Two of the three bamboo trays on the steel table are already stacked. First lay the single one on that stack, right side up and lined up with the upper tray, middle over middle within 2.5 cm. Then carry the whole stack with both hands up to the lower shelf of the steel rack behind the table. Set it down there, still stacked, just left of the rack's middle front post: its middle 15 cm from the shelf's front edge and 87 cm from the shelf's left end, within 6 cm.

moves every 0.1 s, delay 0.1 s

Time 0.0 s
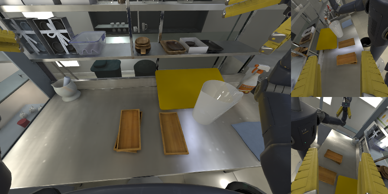C546 R550514318411545491476471593110e626571325 L427529297580554526508532406110e349576296

hold
L499500499499502501500
L498501498497506502500
L497502496495510503500
L496503495494513505500
L495502494492515505500
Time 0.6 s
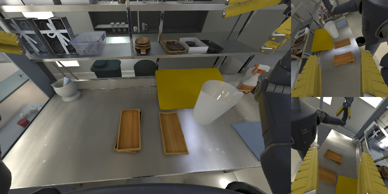C546 R550514318411545491476471593110e626571325 L426530296580558514497527404110e349576296

L496502493490515505500
L498501494489514504500
L499501493488513503500e512501516
L499501493486513502500
L500500494485512502497
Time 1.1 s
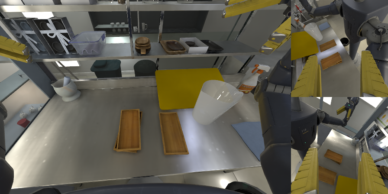C546 R550514318411545491476471593110e626571325 L424531292575563480469507405110e352575301

L500500495486511503500
L500500495486511503500
L499500496485511503500
L499500498485511503500
L500500499484510503500
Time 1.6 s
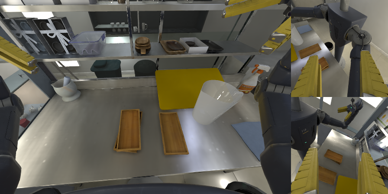C546 R550514318411545491476471593110e626571325 L424531289566557451452482414107e360578309

L500501500484510503500
L500502501484510502500
L501502502484509501497
L502502503484509501500
L503503504484508500500
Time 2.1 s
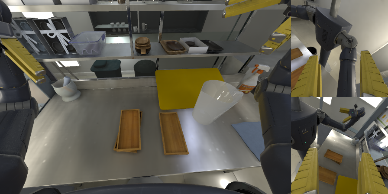C546 R550514318411545491476471593110e626571325 L424531290550538423438454437107e367586313

L504503505483507499500
L504504506482506498500
L507504506482504497500
L510504507482502497496
L512504507482500496500
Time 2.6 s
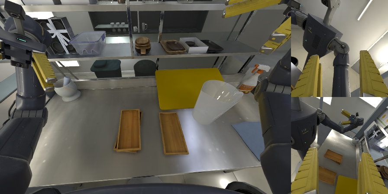C546 R550514318411545491476471593110e626571325 L426533293542512410430441460104e371598311

L515504507482498496497
L517504508483496496500
L519503509483494497497
L521503510483492498500
L523503510483491498497e491513480
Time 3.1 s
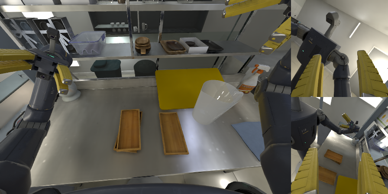C546 R550514318411545491476471593110e626571325 L436535297546476415427435479095e370610303

L524504510484490499500
L526505512484489501495
L527505513485488502500
L529506514485488502496
L529508515486487503500
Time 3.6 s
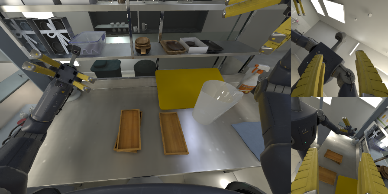C546 R550514318411545491476471593110e626571325 L450537304561453436430430485086e367616293

L530509516487487504495
L531511517487486505500
L532513518487486506500
L523510513490490504500
L509505506496495502500
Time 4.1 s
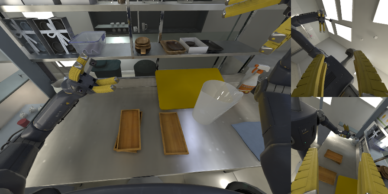C546 R550514318411545491476471593110e626571325 L467543313576446464439422489080e366620287

L502501501
hold
hold
hold
L514508508495494503495
L529516517490488506490
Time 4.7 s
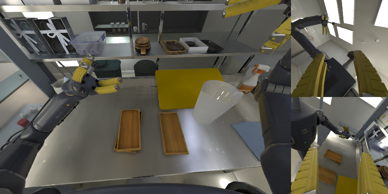C546 R550514318411545491476471593110e626571325 L468543314577446467440421488080e365620286

L535521520489486506500
L536524521490486507485
L538528521491485508500
L540531521493484509500
L540534519495485509500
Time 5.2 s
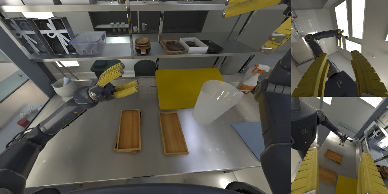C546 R550514318411545491476471593110e626571325 L486555325588452497452413490066e367621288

L539536517496486510500
L539537514497486510500
L538539512499486511500
L537541510500487513500
L536542509500488515500
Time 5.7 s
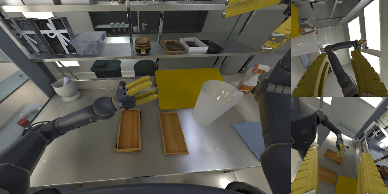C546 R550514318411545491476471593110e626571325 L508574334591467523470406485066e374618299

L532540508500488516500
L529538506501489516500
L524535504500490517500
L521533503499490518500
L517530502499492518500
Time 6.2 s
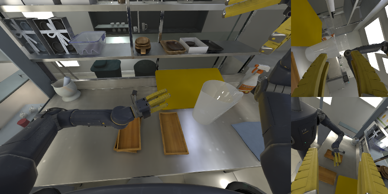C546 R550514318411545491476471593110e626571325 L524595338590492543500402481066e385609316

L515527500498493518500
L512524499498494519500
L511522497498495519500
L509521496498496519500
L508520494498497519500
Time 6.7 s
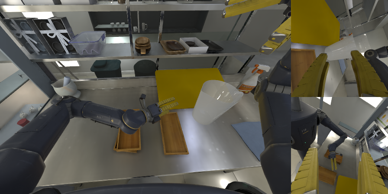C546 R550514318411545491476471593110e626571325 L532610338582522553534407485066e400601328

L507518493498497519500
L506517493497498520500
L506516493497499520500
L505515492498499519500
L505514492498499519500
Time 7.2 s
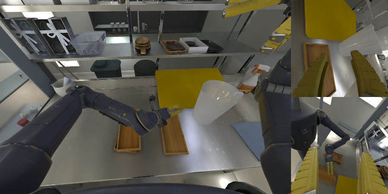C546 R550514318411545491476471593110e626571325 L536620334566551555565425491066e418591338

L504513492498499519500
L504513493498499519500
L504513493498499519500e541471508
L504513494498499519500
L503512494498498519500
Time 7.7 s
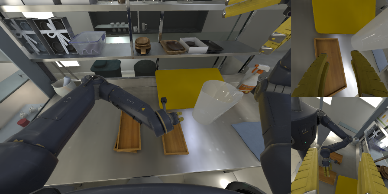C546 R550514318411545491476471593110e626571325 L538628330544572554587452494066e439579343

L502511494498497519500
L502510494497497519500
L502511493497496519500
L502509493498496517500
L501507494498496513500
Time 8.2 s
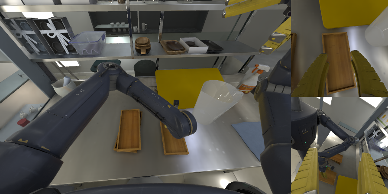C546 R550514318411545491476471593110e626571325 L540634327513585551599485500066e462564343

L500504496498497509500
L500502498499499505500
L501500499500500502500
L500500500
hold
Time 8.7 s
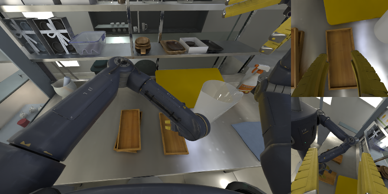C546 R550514318411545491476471593110e626571325 L540636325498587550600500504066e472559340

L500502501
L500509503e497513501
L500518505e495521500
L500525507e494526500
L500528508
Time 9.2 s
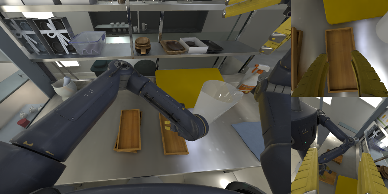C546 R550514318411545491476471593110e626571325 L540640326498587550600500504066e471564340

L500527505
L500523503
L500517501
L500512501
L500510499
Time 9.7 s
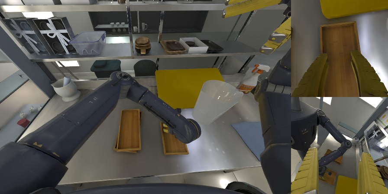C546 R550514318411545491476471593110e626571325 L540653329498587550600500504066e470575339

L500507500
L500504500
L500502500
hold
hold
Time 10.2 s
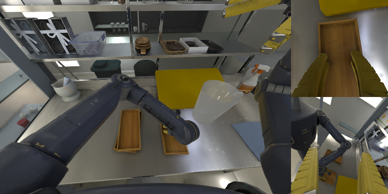C546 R550514318411545491476471593110e626571325 L540656329498587550600500504066e469578339

L500500500
hold
hold
hold
L500500500500500500521
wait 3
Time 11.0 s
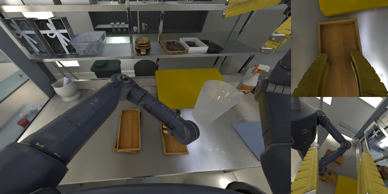C546 R550514318411545491476471593110e626571325 L540656329498587550600500504069e469578339

hold
hold
R501500499499500499490 L500501500500500500516
R504501495497498496500
R508502491493497494471
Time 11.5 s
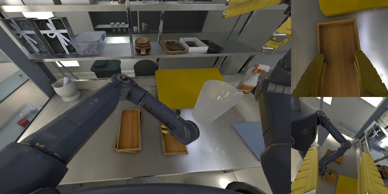C546 R551515318412546490475473593110e627570325 L540656329498587550600500504084e469578339

R511502487490496492500 L500499500
R512502485488495490460 L500496500
R513502483486496490500 L500494500
R513502483485497491468 L500491500
R512503483484497491500 L498486501
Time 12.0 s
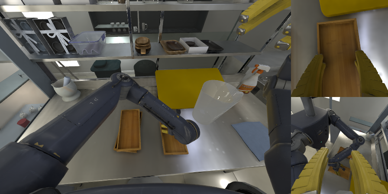C546 R557516310422556473466498594058e629565324 L540654329498587550600500504087e469576339

R510503484484497491480e497501502 L495482501
R508502486484498492500 L492478501
R507502487484498492481 L490474501
R507503488484498491500 L486474501
R506503490484499491487 L481478501e484481506
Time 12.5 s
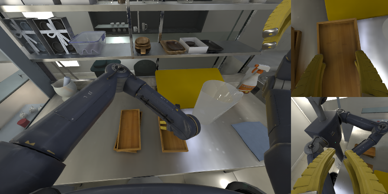C546 R562517302433557452465532588022e629565324 L536643329499587550600500504087e467567341

R505503491484500491500 L475486502
R503503492484500491493 L471494502
R503503493485500491500 L469499502500499501500
R502503495485502491492 L469500502e473498504
R501503496484503491500 L469501502500499500500
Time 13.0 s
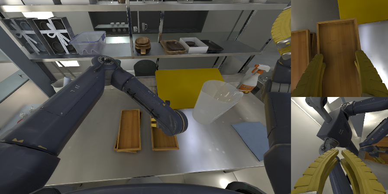C546 R565519298442551437474562574006e629568323 L521638330498587550600500504087e455560344

R500503496485504491500 L469502502
R499504497485506492500 L469501502500499501500
R498505498485507493500 L469501502
R497506498486508494500 L469501502500499500500e468502500
R494507499486509494500 L468501502e466504499
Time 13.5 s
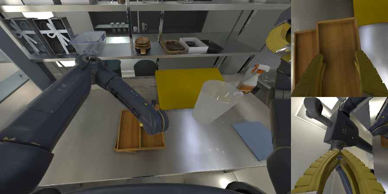C546 R564521296442540429492583555000e634572318 L504639331498586550600500505087e439559345

R493507499486510495500 L469501501e467502498
R491508500486511495500 L469501502499499501500e467501497
R489508501487511496500 L469501502
R487509503488512496500 L468502501500499500500
R485511504487513497500 L469502502
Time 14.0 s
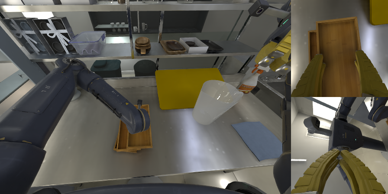C546 R560525296433530432508594533000e643577308 L488639331497587549600500506088e419561344

R483512504487513498500 L471501502500499500500
R482513505488512498500 L475501501
R483512506490511498500 L480501501
R487510505492509499500 L485500501
R492507503494506499500 L490500500500499501500
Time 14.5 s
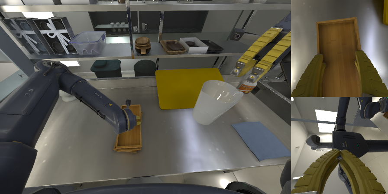C546 R550532298419519444518598506000e649580297 L473640332497587550600499507088e402562339

R496503502 L495500500
R499501501500501500500
hold
hold
hold
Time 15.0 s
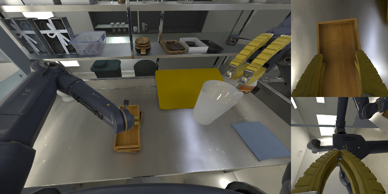C546 R548533299417517447519598502000e651581295 L471640332496587550600500508088e399562338

hold
hold
hold
hold
hold
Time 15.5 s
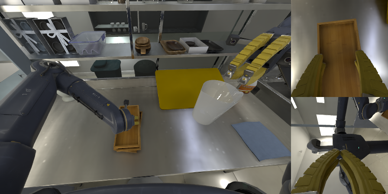C546 R548533299417517447519598502000e651581295 L471640332496587550600500508087e399562338

hold
hold
hold
hold
hold
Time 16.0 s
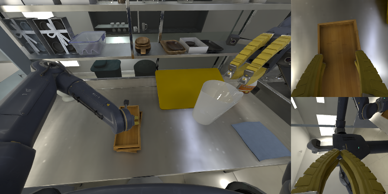C546 R548533299417517447519598502000e651581295 L471640332496587550600500508087e399562338

hold
hold
hold
hold
hold
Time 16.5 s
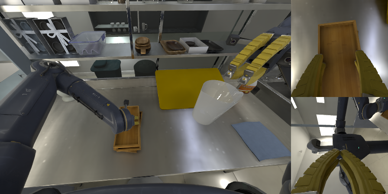C546 R548533299417517447519598502000e651581295 L471640332496587550600500508087e399562338

hold
hold
hold
hold
hold
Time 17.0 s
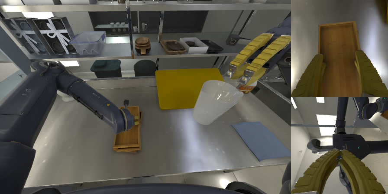C546 R548533299417517447519598502000e651581295 L471640332496587550600500508087e399562338

hold
hold
hold
hold
hold
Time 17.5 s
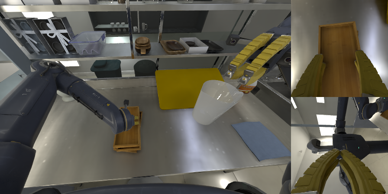C546 R548533299417517447519598502000e651581295 L471640332496587550600500508087e399562338

hold
hold
hold
hold
hold
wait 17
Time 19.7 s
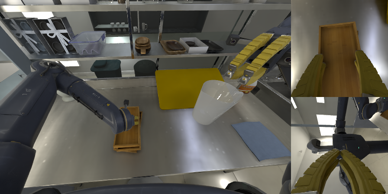C546 R548533299417517447519598502000e651581295 L471640332496587550600500508087e399562338

hold
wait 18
R495504503497503500500 L501507499e499510499
R488509506493506500500 L502514499
R482515508490509500500 L502514499
R479520510488511500500 L502510499
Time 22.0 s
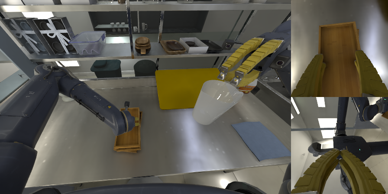C546 R545536301414514451519598494000e651582293 L471644332496587550600500508087e400566338

R477522512487512500500 L501509498
R476524514486513500500 L500508499499500500490
R476526515486513501500 L500506500499500500490
R476528515485512501500 L500503500498500500490
R476529515485512501500 L500500500
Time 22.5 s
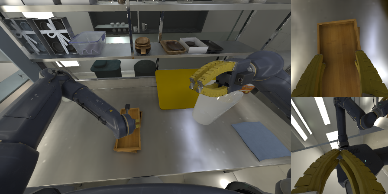C546 R532549308405503469514593466000e653587287 L472648332496586551600500508088e400570338

R477530515485512502500
R478532514485511502500 L500499501500500500490
R478535514485511502500 L500497501500500500490
R478537514485511502500 L499489500500500500490
R479538513485511502500 L498482500501499500490
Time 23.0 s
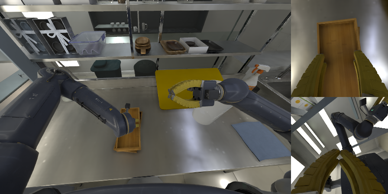C546 R519566315401493489501579439000e651596285 L472647332496587549600500508079e400569337

R480541512485511501500 L495482508501497497488
R481544511485511501500 L492485514502496493480
R481547511485511500500 L490490517503494490500
R484550511485511500500 L491494516503492489469
R488552511486512499500 L490496515503491488500
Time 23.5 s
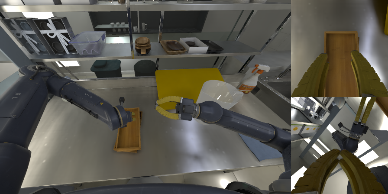C546 R508590322401490511485559421000e647605284 L468639338501585552598488516060e390564334

R491551512487512497500 L489497513504491487478
R498546516488514495500 L488498512504492487500
R505541520490515494500 L488499511504492488484
R509534523493516493500e501478520 L487499510504491488500
R511527524494516492500e499479522 L487500508504492487484
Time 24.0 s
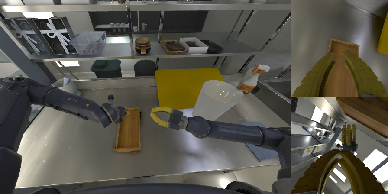C546 R506615330407501537467543416000e644605288 L462638345511580559589465530022e373570323

R512522524495516490500e497483519 L487500508504492487500
R511520521496516489500e494489517 L487501506504492487485
R509519517496515489500e491495517 L486502505504491487500
R507520513497514489500e488501517 L486503503504491488500
R505522508498514487500 L488503502504492488500
